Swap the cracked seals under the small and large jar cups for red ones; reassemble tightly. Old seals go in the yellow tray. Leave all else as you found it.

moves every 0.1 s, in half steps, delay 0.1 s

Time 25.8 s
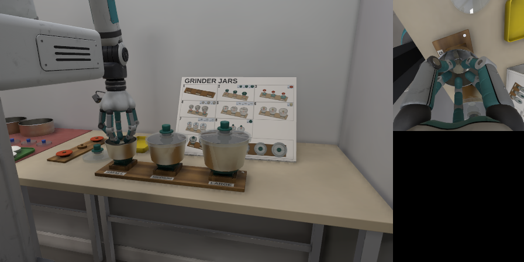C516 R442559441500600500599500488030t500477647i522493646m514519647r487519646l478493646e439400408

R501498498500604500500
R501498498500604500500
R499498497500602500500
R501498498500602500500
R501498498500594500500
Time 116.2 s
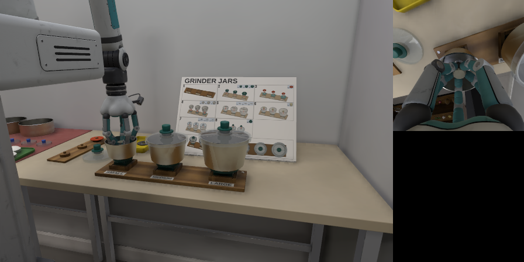C516 R442563442500600499507499400024t500482647i518494646m513517646r488517647l482494646e439403410

R501478494500470500500
R502480497500440500500t500501499i500500499m500501499r500501499l500500499
R501488498500414500500t500500499i501500499m501502500r499501499l499500499
R501496498500398500500t500495499i503499500m503503500r498503500l497499500
R501500498500394500500m502502500r498502500l497499500
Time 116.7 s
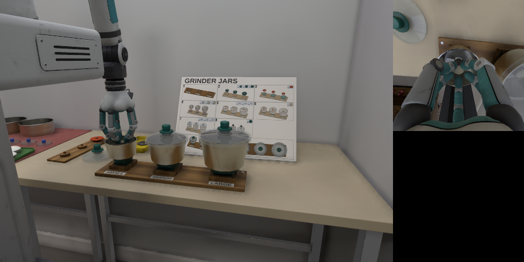C516 R442559441500600500563499423028t500480647i520494646m513519646r487518646l481494646e438400408

R501500498500396500500m501501500r499501500
R502498497500398500500m500499500l498500500
R502498497500396500500
R501498498500396500500
R501498498500398500500
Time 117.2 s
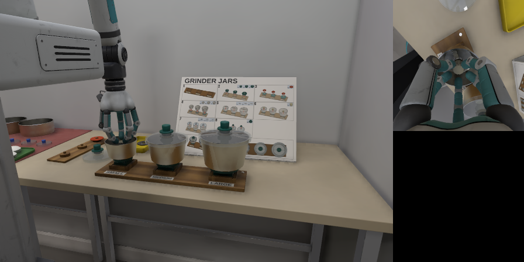C516 R442559441501600500600499510032t500477646i522493646m514519646r486519646l478493646e438400408

R501498498500398500500
R502498497500396500500
R502498497500396500500
R501500498500398500500
R501500498500400500500
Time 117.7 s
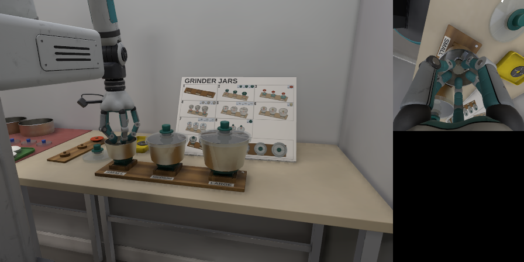C516 R442559441501600501548499588032t500477646i522493646m514519646r486519646l478493646e438400408

R501498498500402500500
R501498498500402500500
R501498498500402500500
R503498499500402500500
R503498499500400500500
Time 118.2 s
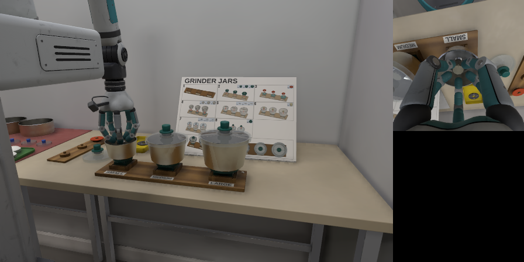C516 R442559441500600501459499591032t500477646i522493646m514519646r486519646l478493646e438400407

R502498497500398500500
R500498496500396500500
R501498498500396500500
R501498498500398500500
R501500498500398500500
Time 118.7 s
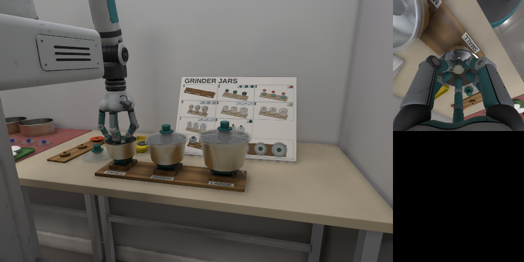C516 R442559441499600500402499518032t500477646i522493646m514519646r486519646l478493646e439400407

R502500497500396500500
R502498497500404500500
R501498498500416500500
R501504498500442500500
R502512497
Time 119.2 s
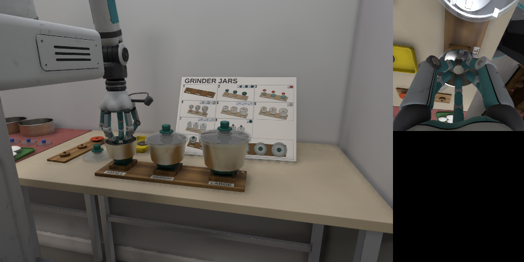C516 R442560441500600499419499441032t500477646i522493646m514519646r486519646l478493646e439401408

R502516497
R501514498
R500508500
Rm500500501l500499501
R502502497m500501501r500500501l499499501
Ri502499501
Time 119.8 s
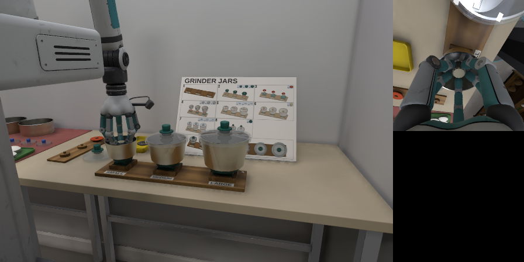C516 R442563441500600499420499440030t500477646i521494646m513518646r487519647l479493646e439403410

Rr499501501
Rt500503500i498500501m498498500r502498500l503501500
Rt500504500i497501501m497496500r503496500l504501500
R501500498t500504500i496501500
R501498498i501500500m499498500r503495500l505502500
Rt500504498i493502496m496494496r504494496l506502497
Rt500511494i483506490m490486490r510486490l516505491
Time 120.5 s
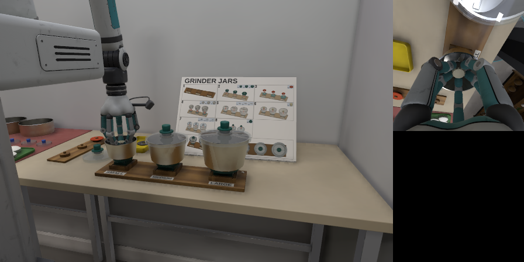C516 R442563441500600499420499440024t500480647i520494647m512516647r488516648l482494647e439403410

Rt500513492i480506488m488484488r512484487l518506488
Ri481506489r511485489
Rt500512494
Rm489485490r511486490
R501496498500518500500
R501496498500548500500
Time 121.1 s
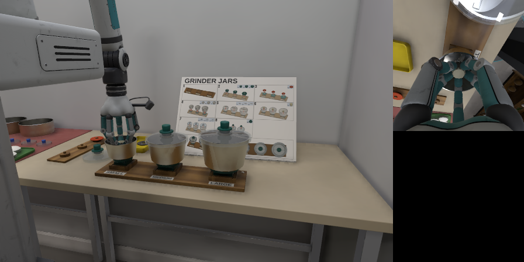C516 R442563441500600499417499444022t500481646i519494646m512515646r489515646l483494646e439403410

R502496497502576501500
R502496497502594501500
R501496498500600500500t500515492i478507487m486483487r513483487l520506487
R501496498500602500500t500516490i476508485m484481485r515481485l523507485
R501496498500604500500t500517490i475508484m484480484r516480484l524507484
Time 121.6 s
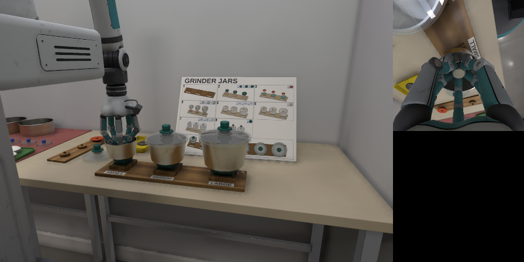C516 R442563441500600500403500526022t500481646i519494646m512515646r489515646l483494646e439403410

R501496498500604500500
R499496497500604500500
R499496497500602500500
R499496497500600500500
R499496497502600501500
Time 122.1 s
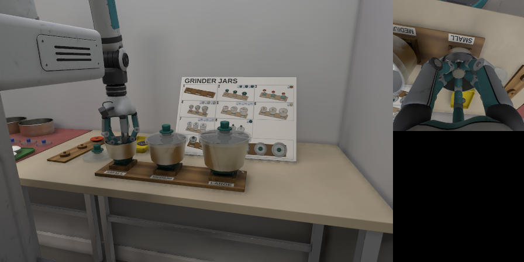C516 R442563441500600500466500594021t500481646i518494646m511515646r489514646l483494646e439403410

R499496497502600501500
R499496497500598500500
R499496497500598500500
R501496498500600500500
R500496500500602500500
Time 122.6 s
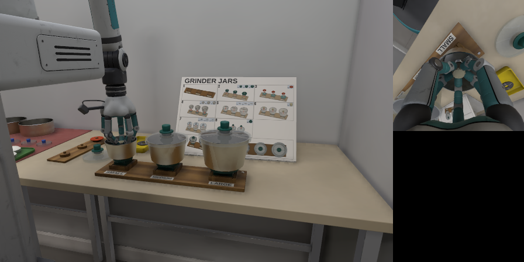C516 R442563441501600500556499583021t500481646i518494646m511515646r489514646l483494646e439403410

R498496499500602500500
R500496500500602500500i475506485r517481484
R500496500500604500500
R500496500502604501500
R500496500503604499500
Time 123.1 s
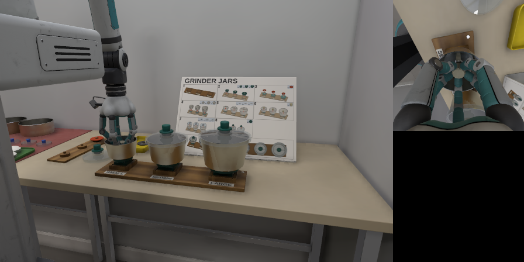C516 R442563441500600500600500501022t500481646i518494646m511515646r489515646l483494646e439403410

R500496500500606500500
R500496500500606500500
R500496500500608500500
R500496500500608500500
R501496498500604500500
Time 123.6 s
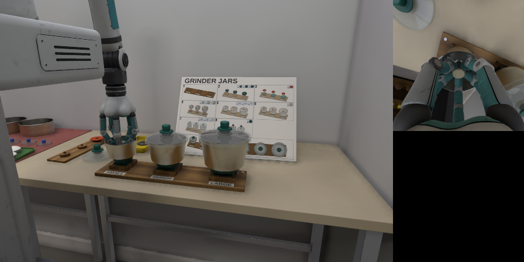C516 R442563441500600499554499416022t500481646i518494646m512515646r489515646l483494646e439404410

R501496498500590500500
R501496498500568500500
R501496498500534500500
R501496498500510500500t500513492i480505488m487485488r514486488l519505488
Rt500512494i482504490m488486490r513487490l517504490
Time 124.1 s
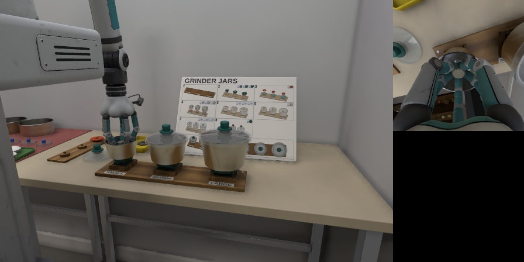C516 R442563441500600499507499400022t500481646i518494646m512515646r489515646l483494646e439404410

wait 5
R503494499t500507496i489503494m492491494r508492494l511503494
R503492499t500501499i498501499m499498499r501499499l502501499
R501486498t500499500i501500500m501500500r500501500l499500500
R501482498502494501500m501500500
R501480498502468501500t500499499i500500499m500500499r500500499
R501482498500440500500t500499500i500499499m500500499r500500499l499499499
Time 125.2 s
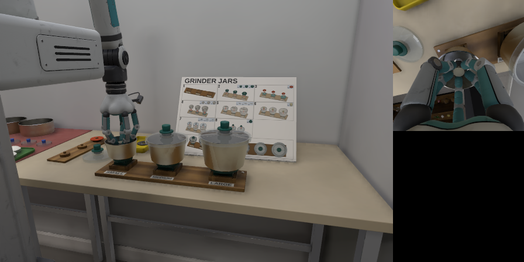C516 R442561441500600500517500401026t500479646i520494646m513517647r488517647l481494646e439401409

R501490498500414500500i501499500m500501500r499501500
R502498497500400500500t500499500i502499500m501502500r498502500l497499500
R502498497500396500500t500499500
R502498497500396500500t500498500i501500500m501502500
R502498497500396500500t500499501l499500501
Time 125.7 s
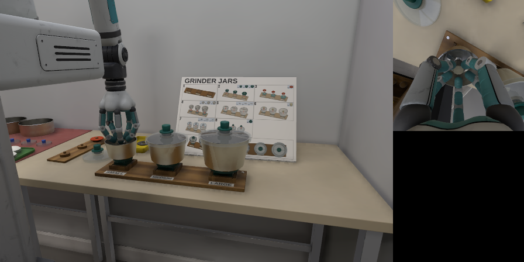C516 R442559441501600500588499452029t500477646i522493646m514518646r487518646l479493646e438401408

R502500497500396500500
R501498498500396500500
R501498498500396500500
R501498498500396500500
R502498497500398500500
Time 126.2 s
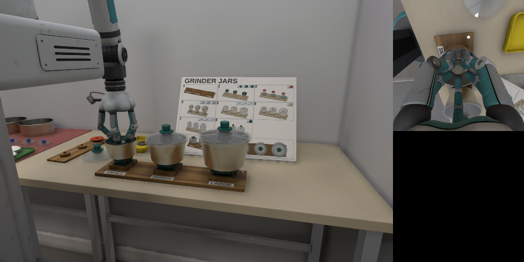C516 R442559441501600500588499547031t500477647i522493646m514519646r487519646l478493647e438401408

R502498497500398500500
R501498498500398500500
R501498498500400500500
R501498498500402500500
R501498498500402500500
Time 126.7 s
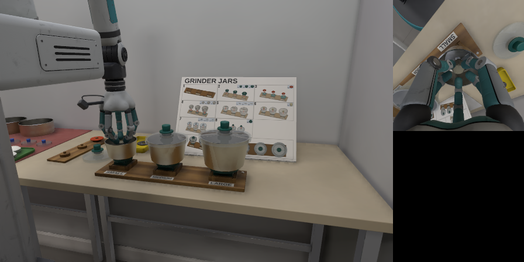C516 R442559441501600501513499599031t500477647i522493646m514519646r487519646l478493647e438400407

R501498498500400500500
R501500498500400500500
R501500498500400500500
R502498497500400500500
R502498497500398500500
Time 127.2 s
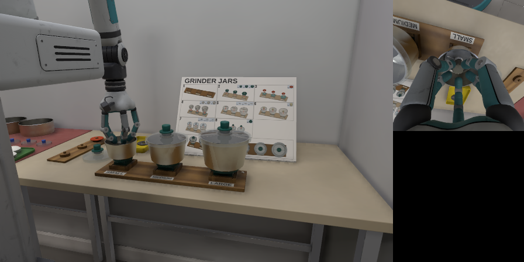C516 R442559441500600501428499569031t500477647i522493646m514519646r487519646l478493647e438400408

R501498498500396500500
R501498498500396500500
R501498498500396500500
R501498498500398500500
R502498497500406500500
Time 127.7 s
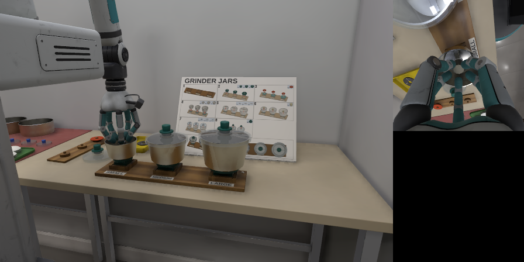C516 R442559441499600500402499479031t500477647i522493646m514519646r487519646l478493647e439401408

R502498497500416500500
R502504497500442500500
R501512498500476500500
R501516498
R501514498
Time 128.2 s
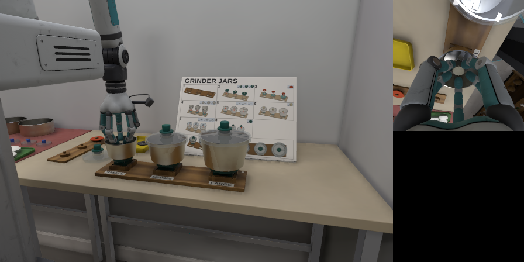C516 R442562441500600499420499440031t500477647i522493646m514519646r487519646l478493647e439402409

hold
R502502497i501500501l499500500
hold
Ri502499501m500501501
Rt500501500i501499501r499501501l499500500
Rt500504500i497501501m498498501r502498501l503501501
Rt500506500i496501500m497496500r502497500l504501500
R501500498i495501500r503496500l505501500
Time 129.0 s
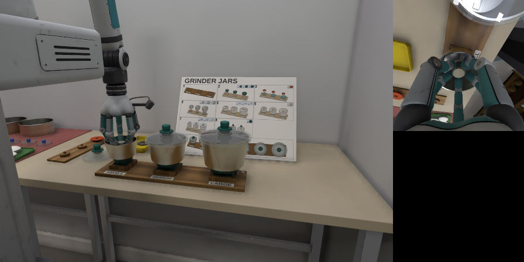C516 R442563441500600500420499440026t500480647i520494647m512517647r487517647l480494647e439403410

Rt500500499i500500499r503495500l506502500
Rt500506497i492503496m495493496r505493496l508502496
Rt500513492i482506489m489485489r511485489l517505489
Rt500518490i475508485m485480485r514481485l522507484
Rt500514493i480506489m488484489r511485489l518506489
hold
Rl517506490
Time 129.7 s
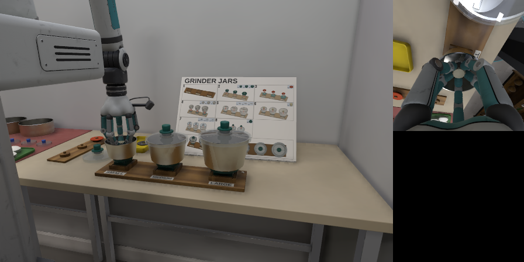C516 R442563441500600500420499440022t500481646i519495646m512516646r489515646l483494646e439403410

R501498498500518500500i480505489
R501498498500548500500
R501498498502576501500
R501498498502594501500
R501498498500600500500t500516491i478506486m487483487r513484487l520506487
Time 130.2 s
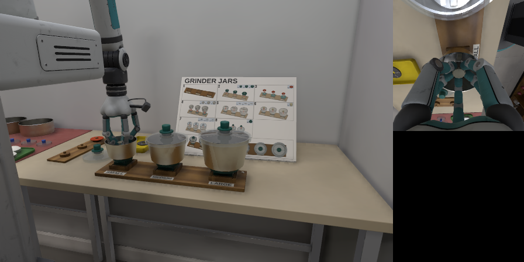C516 R442563441499600500401499487022t500481647i519494646m512515646r489515646l483495646e439403410

R499498497500602500500t500517490i475507485m485481485r514482486l522507486
R499498497500604500500t500519489i473508483m484479483r516480484l524507484
R501498498500604500500
R499498497502604501500
R499498497502602501500
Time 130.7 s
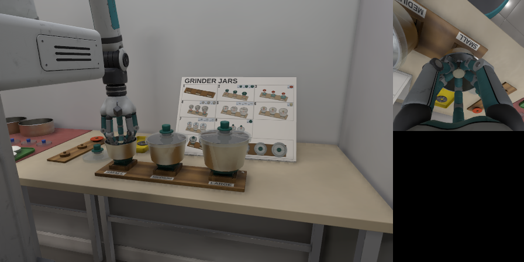C516 R442563441500600500434500575021t500481646i518494646m511515646r489515646l483494646e439403410

R501498498500600500500
R499498497500600500500
R498498499502600501500
R500498500502598501500
R500498500500598500500
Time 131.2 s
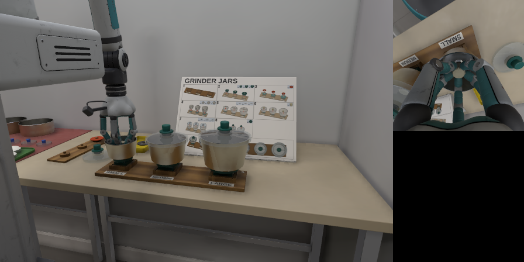C516 R442563441500600500521500598021t500481646i518494646m511515646r489515646l483494646e439403410

R500498500500600500500
R500498500500602500500
R500498500501602498500
R500498500501602498500
R500498500502604501500
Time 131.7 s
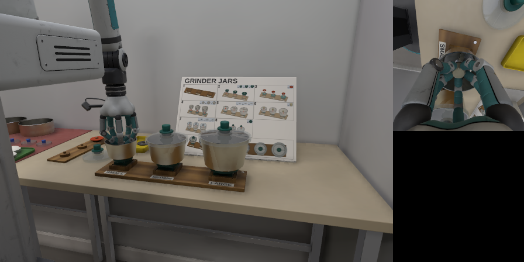C516 R442563441501600499592499539021t500482646i518495646m511515646r489515646l483495646e438404410

R500498500502604501500
R500498500500604500500
R500498500500604500500
R501498498501606498500i474506483r517481483
R501498498501608498500
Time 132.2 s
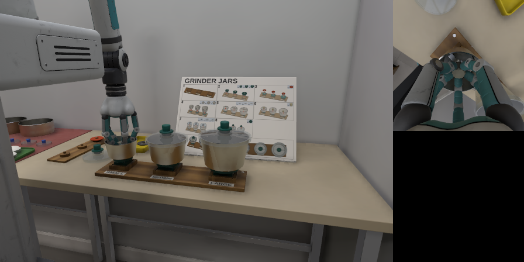C516 R442563441500600499583499445021t500482646i518495646m511515646r489515646l483495646e438404410

R501498498500610500500
R503498499500604500500
R503498499500590500500
R501498498500568500500
R501498498500534500500
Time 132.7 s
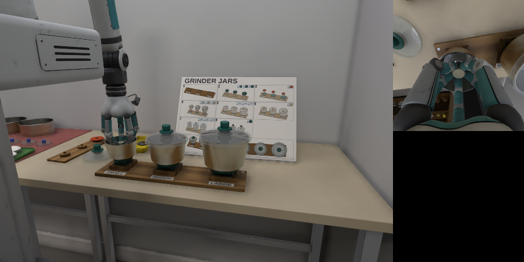C516 R442563441500600499511499401021t500482646i518494646m512515646r489515646l483495646e439404410

hold
hold
R501496498500500500500t501516490i477506486m486482486r515483486l521505486
R501494498t500507496i490502495m494492495r506492495l509502495
R501488498t500499500i499500500m500500501r500500501l500500501
R501482498500494500500i501500500m500501500r500501500l499500500
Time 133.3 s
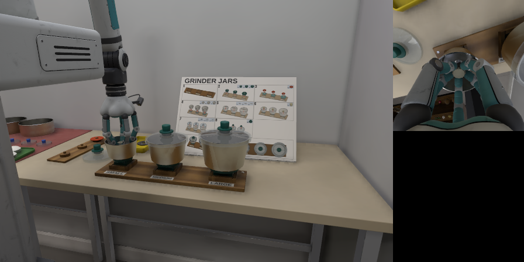C516 R442563441500600499507499400024t500481647i519494647m512516647r489516647l482494647e439403410

R501478498500468500500m500500499r500500499
R501480498500440500500t500500499i500500499m500500499r500500499l500500499
R502490497500414500500t500498500i501499499m501501499r499501499l498499499
R502498497499400502500t500497500i502499500r498502500l496499500
R502500497499396502500t500497500i502499500m501502500r498502500
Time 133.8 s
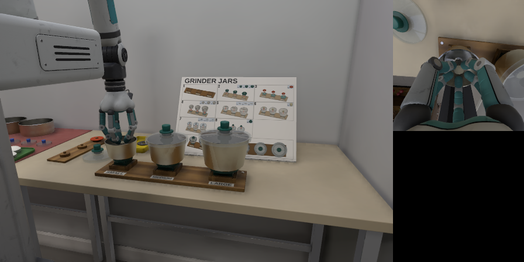C516 R442560441501600499563499422027t500479646i521493646m513517646r488517646l480494646e438401408

R502498497500396500500t500498500
R502498497500396500500l499499500
R501498498500396500500
R501500498500396500500
R501498498500396500500
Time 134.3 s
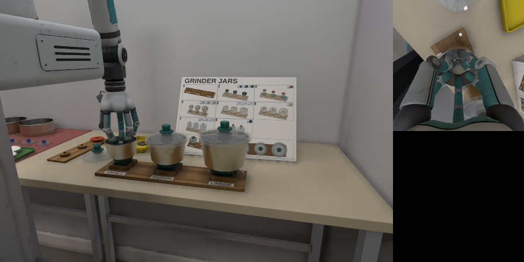C516 R442560441501600500600499510030t500477646i522493646m514519646r486519646l478493646e438401408

R502498497499398502500
R502498497499398502500
R501498498500396500500
R501498498502398501500
R501498498502400501500
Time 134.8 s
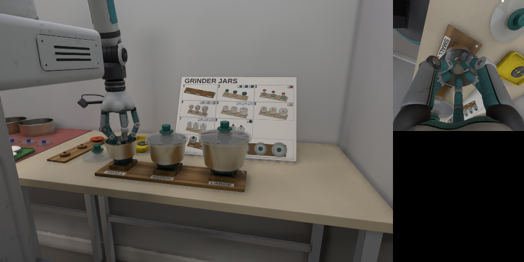C516 R442560441500600500548499588030t500477646i522493646m514519646r486519646l478493646e438401408

R501498498500402500500
R501498498500402500500
R501500498500400500500
R502500497500400500500
R502498497500400500500
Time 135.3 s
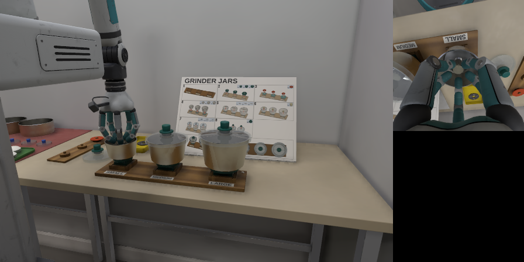C516 R442560441500600501458499591030t500477646i522493646m514519646r486519646l478493646e439401408

R501498498500400500500
R501498498500398500500
R501498498500396500500
R501498498500396500500
R502498497500396500500
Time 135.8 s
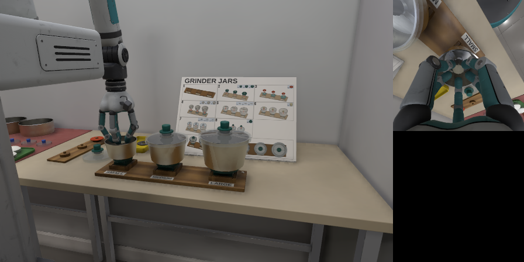C516 R442560441499600500402499517030t500477646i522493646m514519646r486519646l478493646e439401408

R502498497500398500500
R501498498500406500500
R501498498500416500500
R502504497502442501500
R502512497502476501500
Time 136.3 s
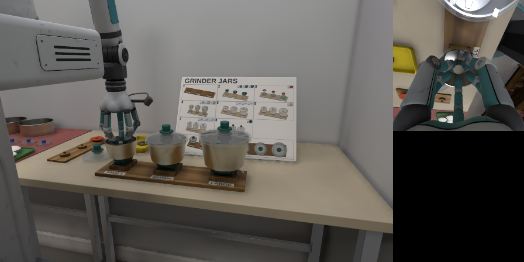C516 R442560441499600500419499441030t500477646i522493646m514519646r486519646l478493646e439401408

R501514498
R500512500500500500500
R501506498
hold
hold
Rt500502500i499500501m500499501r501499501l500500501
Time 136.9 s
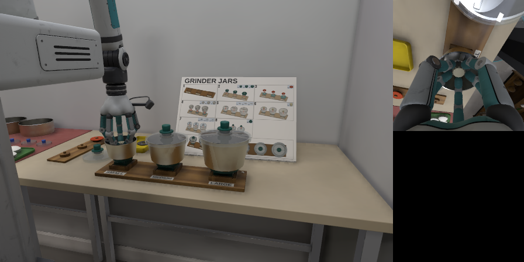C516 R442563441499600500420499440030t500477646i521493646m513518646r487518646l479493646e439403410

R501502498t500505501i496501501m498497501r502497501l503501501
Rt500505500i496501500r503497500
Rt500505500i501500500m497496500r504495500l505502500
R501500498t500500499m499499499r501499499l505502499
Rt500502499i497501499m498497499r502498499l502501499
Rt500510495i485504493m491488493r508489493l511504494
R502500497t500517491i476507487m486480486r513481487l520507487
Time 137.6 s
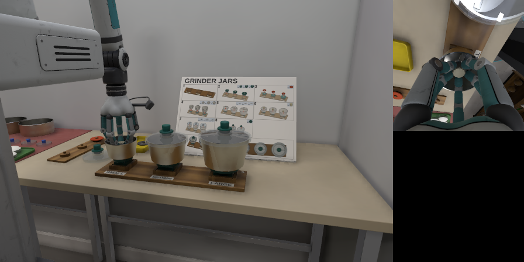C516 R442563441499600500420499440023t500481647i519494647m512516647r489515647l482494647e439403410

Rt500521488i472508482m483476481r516477482l525508482
Rt500520488l525508483
R501498498500508500500r517479482
R501498498500534500500m484478482
R501498498500562500500t500519489
R502498497500586500500
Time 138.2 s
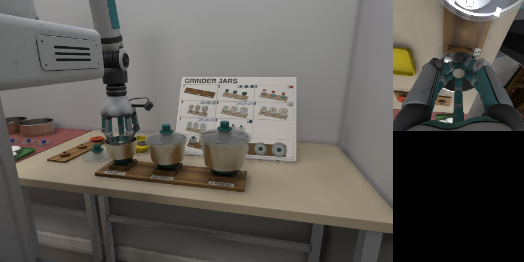C516 R442563441500600500408499461021t500482646i519494646m511515647r489515646l483494646e439403410

R502498497500598500500
R501498498500602500500
R499498497502604501500
R499498497502604501500
R501498498500604500500
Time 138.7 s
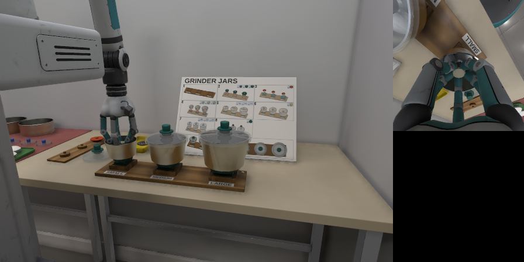C516 R442563441499600501415499553021t500481646i519494646m511515647r489515646l483494646e439403410

R499498497500602500500
R499498497500600500500
R499498497500600500500
R499498497500600500500
R499498497502598501500
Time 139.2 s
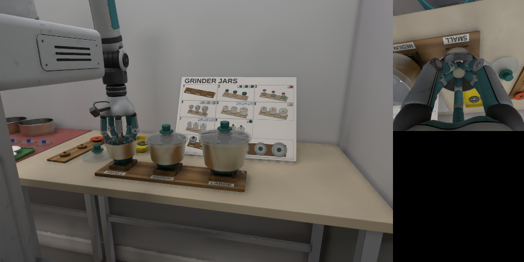C516 R442563441500600500494500600021t500482646i519494646m511515647r489515646l483494646e439403410

R498498499502598501500
R498498499500600500500
R500498500500600500500
R500498500500602500500
R500498500500604500500
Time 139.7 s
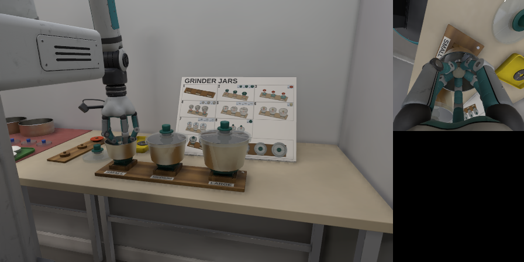C516 R442563441500600500577500564021t500482646i519495646m511515647r489515646l483494646e439404410

R500498500501604498500
R500498500501604498500
R500498500500604500500
R500498500502604501500
R500498500502606501500
